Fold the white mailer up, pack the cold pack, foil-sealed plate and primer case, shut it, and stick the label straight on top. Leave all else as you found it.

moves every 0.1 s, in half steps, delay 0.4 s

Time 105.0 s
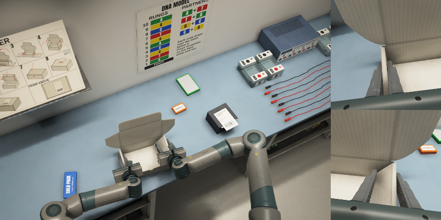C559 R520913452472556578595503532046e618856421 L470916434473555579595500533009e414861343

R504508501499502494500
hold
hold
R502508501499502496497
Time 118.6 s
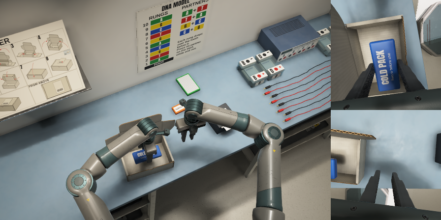C559 R549889445499600500595501531030e629837420 L501897427500600501532501405058e440838368

L499564502
L500534498502500500500
hold
hold
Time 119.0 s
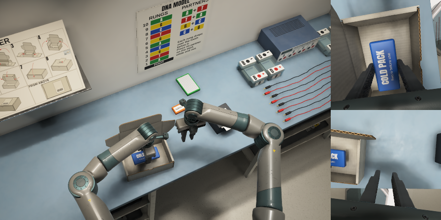C559 R549889445500600500595501531030e629837420 L500913431498600505532505406058e441847368

hold
hold
R502498493 L502500493 B502500500
R503498487 L503500487 B505500500
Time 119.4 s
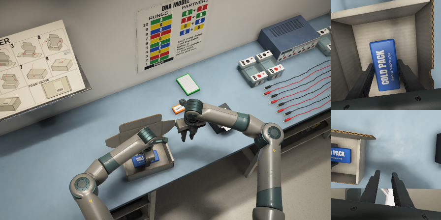C559 R549889445499600500595501531030e629837420 L500921432498600506532506406058e441851368

R506498482 L506500482 B508500500
R507500478 L507500478 B510500500
R510500471 L508498473 B512500500
R511498467 L511498467 B514500500
R512498462e512494497 L512498462 B515500500
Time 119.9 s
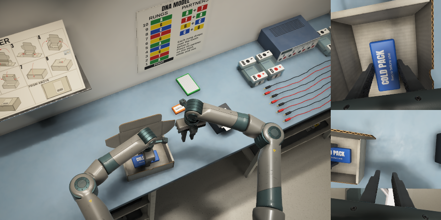C559 R549889445499600500595501531030e630837422 L500921432498600506532506406058e440851369

R513498462 L513498460 B515501500
R513498458 L513498460 B516501500
R513496458 L513498460 B516500500
R513496460 L513498460 B515500500
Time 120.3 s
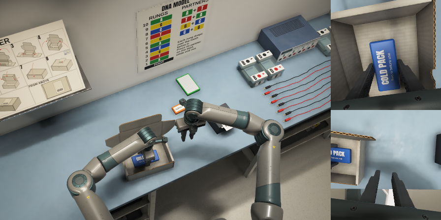C559 R549889446499600500595501531030e631837426 L500921433498600506532506406058e436852373

R514498464 L512500464 B514500500
R512498464 L512498464 B513500500
R509498467 L509498469 B511500500
R508498473 L508498473e498494499 B509500500
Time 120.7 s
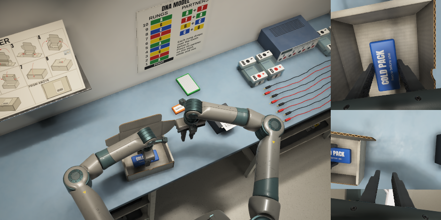C559 R549889446500600500595500531030e632836432 L499921433498600506532506406058e432852378

R507498478 L507498480e498496499 B507500500
R505498485 L505498485
B501500500
hold
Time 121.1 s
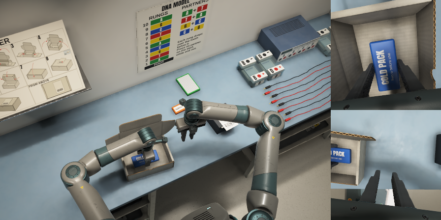C559 R549890446499600500595501531030e632836436 L500921432498600506532506406058e430852382

hold
hold
R500500508
R504502552
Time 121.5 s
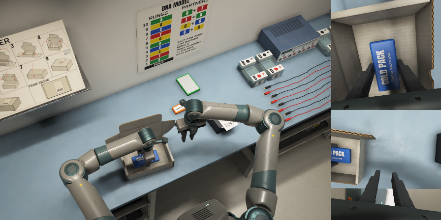C559 R549890445499600500595501531030e633836437 L500921432498600506532506406058e429852383

R507504607
R511508650
R511510668502500501500
R515512673509498504500e465506508 L500498498
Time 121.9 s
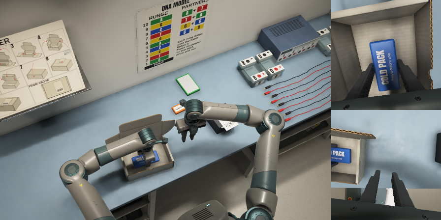C559 R549890446499600500595501531030e633837437 L500921431498600506532506406058e429852383

R513510674518494506500e466502506
R515510675527490510500e471502507
R513508676532488513540
R515508675536488514540
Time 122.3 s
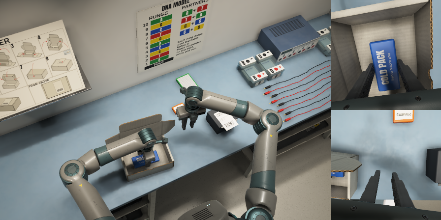C559 R551891469499600499595501531030e628838438 L500921432498600506532506406058e429852383

R515508675538488513540
R513510676538488513540
R513510676538486513537e447522509
R511518668536488514500e438526507
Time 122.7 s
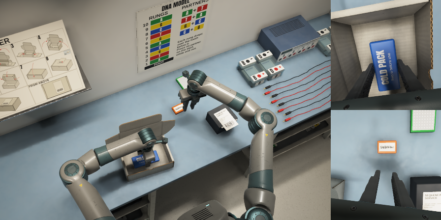C559 R553893497493599511593503536050e624839439 L500921432498600506532506406058e429852383

R512524660536488514500e424528508
R511542631534490512500e433540506
R509562597531490511500e461556501
R505560556525494508500e488550501
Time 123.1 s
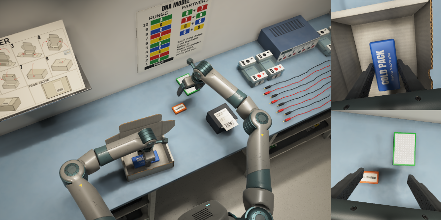C559 R555895526484595528590502543111e617842440 L500921431498600506532506406058e429852383

R504538526e498534500
hold
R500500500
hold
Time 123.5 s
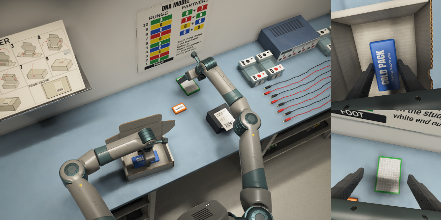C559 R557903546475587542587501549111e610849440 L500921431498600505532506406058e429852383

hold
R497530497500498500500 L500496498500500500510
R497560495 L500488498500500500509
R499580494 L501458496
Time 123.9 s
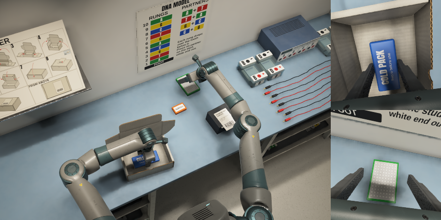C559 R557906549474585546587500550111e612851440 L500921431498600506532506406058e429851383

R499576494 L502422491
R499552494 L502382483
R499526494 L496360474
L469358464
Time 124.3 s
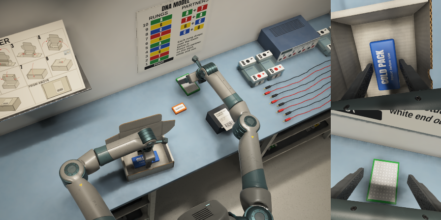C559 R557912549473585546586500550111e610855440 L500920431498600506532506406067e429850383

R501498496500500500470 L436372458501500498500
L398398452503500487500
L373422450504500474500
L356438448506500466500e365512347
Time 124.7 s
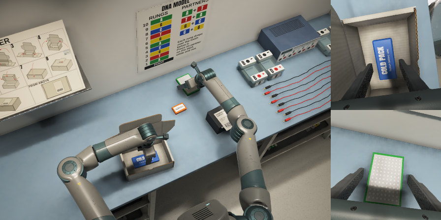C559 R557921549473585546586500550111e610859439 L500902429498600506532506406067e427839382

L352442449509502461463
L357434460509502459500
L367424476509502459500
L389420516509500459500
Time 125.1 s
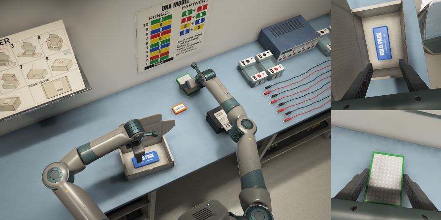C559 R557921549473585545586500551085e609859440 L484886422506599508533505406067e409836364

L413426556509500461500
L440462586509500467500
L462502591507500478500e518522541
L481520568503500487500e517518535
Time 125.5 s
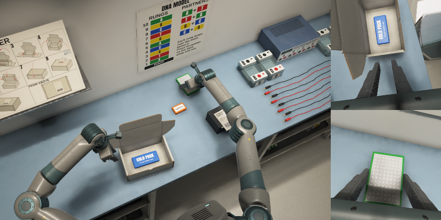C559 R557921549473585546586500550085e609859440 L461875417529595512533502406030e394839341

L494516536503500495500
hold
hold
hold
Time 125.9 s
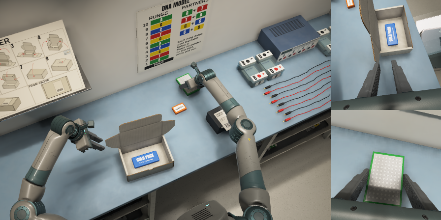C559 R557921549473585545586500550085e609859440 L450870429546587516533500405030e395842344

hold
hold
hold
R500496492 L504498499
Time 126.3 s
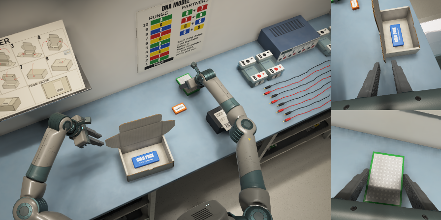C559 R557921549473585546586500550085e609859440 L450871432547587516533500405030e396842344

hold
L504496499
hold
hold
hold
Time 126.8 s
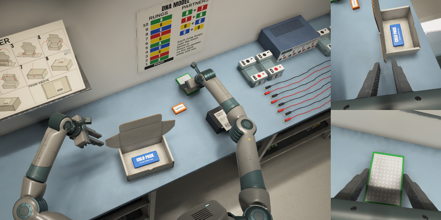C559 R557921549473585546586500550085e610859440 L450871432547587516533500405030e396842344

R501476496
R501452496
R503414495500496500500e500454502
R502386489500490500500e507438502
R501368463500470500500
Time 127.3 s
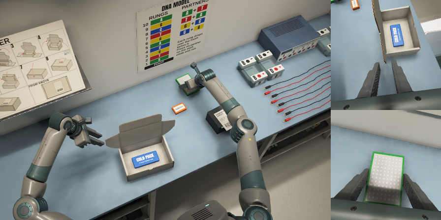C559 R557921548473585545586500550085e610859440 L450871433547587516533500405030e396842344

R503372427500452500500
R504404388500440500500
R506442361500434500500
R507474340498432500500
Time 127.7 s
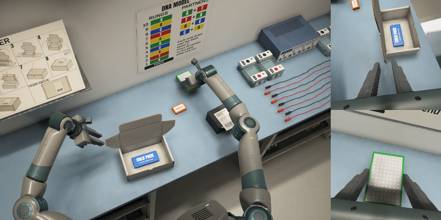C559 R557908548472585545585500553085e614850440 L450871433547587516533500405030e396842344

R506492328498430500500e613522467
R504498320496428501500e602520463
R504500318496428501500e592518462
R503500316498426500500e576520465 L501500498
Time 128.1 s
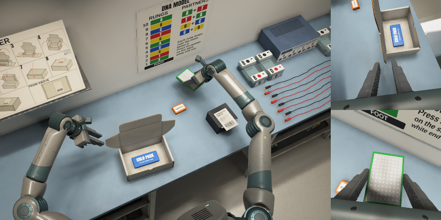C559 R557893534462585536568499574085e629848438 L450871432547587516533500405030e396842345

R503502316498426500500e564520468
R504500318498426500500e551514473
R504500318496428501500
R504498318496432501500
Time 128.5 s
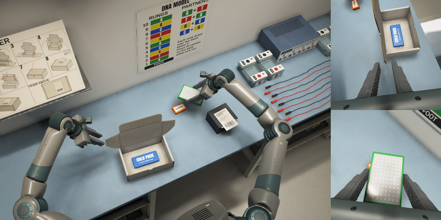C559 R557892503450585517530499595085e651851430 L450871433547587516533500405030e396842344

R500500319498440500500
R481500326498458500500
R452502335498476500500e505504497
R411502361
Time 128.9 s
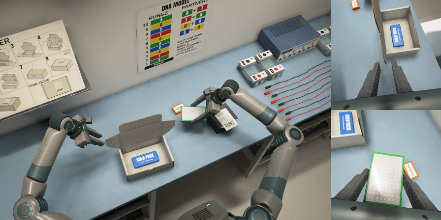C559 R558893474448585496490499600085e660853425 L450871433547587516533500405030e396842345

R375504392
R349502419
R337504436
R332502442e351500558
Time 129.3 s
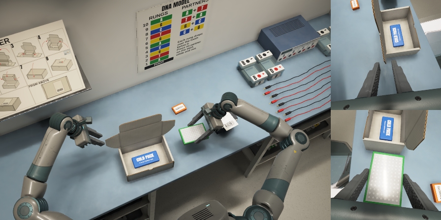C559 R554893447450585484469499595085e662854424 L451871433547587516533500405030e396842345

R333502445
R344500449
R364500455
R404500468
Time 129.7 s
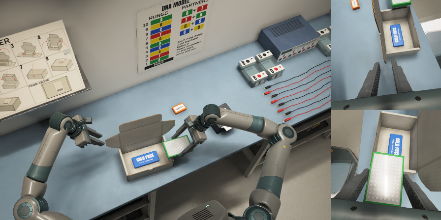C559 R533894435451585483467500595085e648855431 L450871433547587516533500405030e396842345

R448500482500500502500
hold
hold
hold
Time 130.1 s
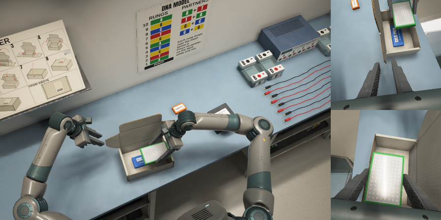C559 R505894426451585483467500595085e620854439 L450871433547587516533500405030e396842345

hold
hold
hold
R502498501
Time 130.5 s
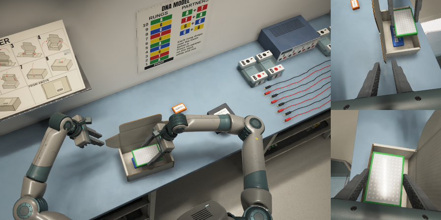C559 R500894425450585483467500595085e617855439 L450871433547587516533500405030e396842345

hold
hold
hold
R499508513504500501500
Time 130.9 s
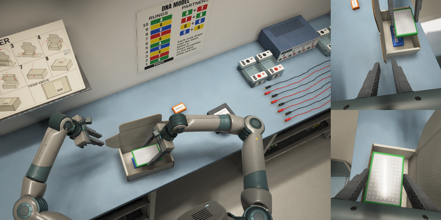C559 R500894425450585483467500595085e617855439 L450871432547587516533500405030e396842345

R495520524507500502500
R493544530509500504500
R494566526509500504500
R494584520
R497588515e500550492
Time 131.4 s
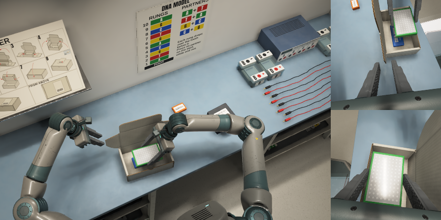C559 R500895426450585483467499594085e617855439 L450871432547587516533500405030e396842345

R500574508e504540493
R501556504
R502532500
hold
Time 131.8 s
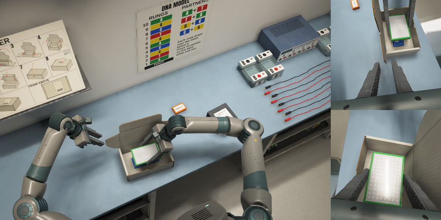C559 R499906431449585487467495594085e618863438 L450871433547587516533500405030e396842345

hold
hold
hold
R502494500500500500510
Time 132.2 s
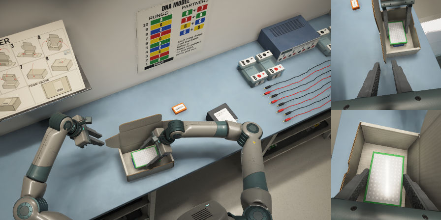C559 R499915432448585487467494594085e618866438 L450871433547587516533500405030e396842345

R502486500500500500509
R503456497
R508422492
R527386485
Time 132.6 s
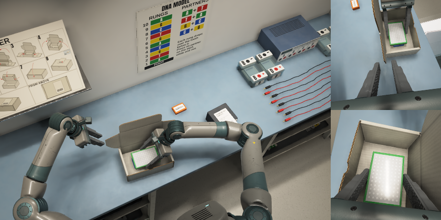C559 R499915432448585487467494594095e618866438 L450871432547587516533500405030e396842345

R555372483
R603398500e590446491
R641440522e630468475
R668478540500500500500e655492459
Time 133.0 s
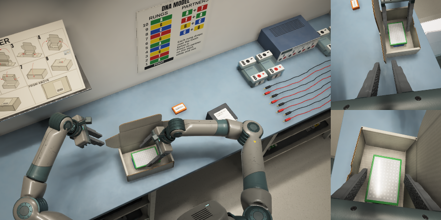C559 R500905431448585487467494594094e619861439 L450871433547587516533500405030e396842345

R677500550e658504446
R676506559501498494500e643502443
R663508572503496487500e612492451
R623510602507494478500e543482482
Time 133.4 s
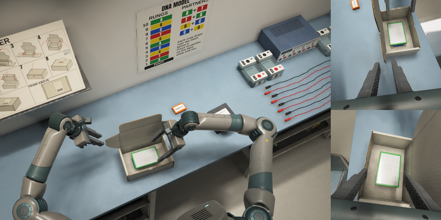C559 R519893433448585488468494594094e637854435 L450871432547587516533500405030e396842345

R574510637509492469478e469470518
R527510664512490464500
R497510678513490462500
R481508679513490462500
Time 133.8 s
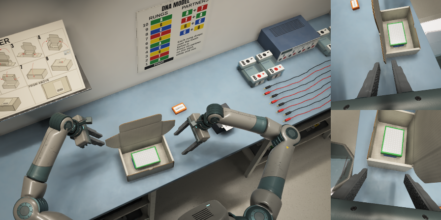C559 R543894442451586488466494594094e654854428 L451871432547587516533500406030e396842344

R476508674514490464500
R479524659514492466500e330470539
R479544645513492468500e334480527
R484560629513494470500e335492517
